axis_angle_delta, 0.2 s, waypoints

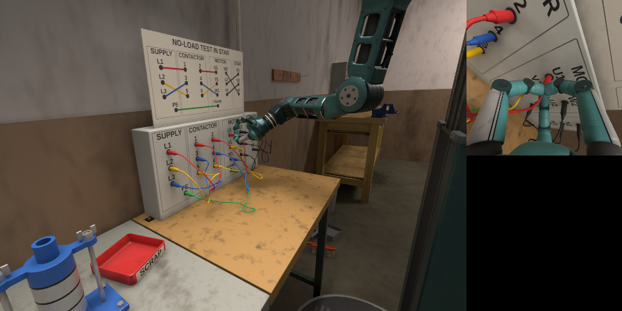R 557 -72 214, 94 -1 -34, 16 -87 47, 0, tips 0 -7 135, 5 3 135, -6 3 135. Base. Camera 47 667 381, 56 -79 -27, -82 -57 -4

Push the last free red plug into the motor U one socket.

position: 0.8 0.0 -0.1; rotation: -0.40 0.74 -0.54 0.2; gripper: 1.6; thumb: 0.0 1.8 -1.4; index: -2.2 -1.2 -2.3; middle: 2.3 -1.3 -2.2
base: 0.0 0.0 0.0
